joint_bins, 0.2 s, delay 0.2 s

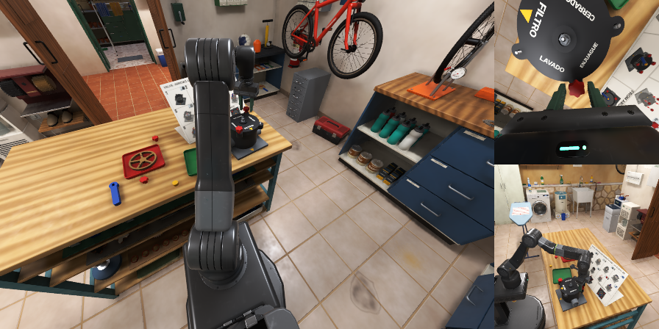R joints 22 46 48 0 86 17, 621 -301 160, 0 0 -100, 63 77 0, 42. Torso joints 386. Base. Camera -94 -30 586, 62 -24 -74, -36 -93 0

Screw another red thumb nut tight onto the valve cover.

128 128 128 128 128 38 96 128 128 128 128
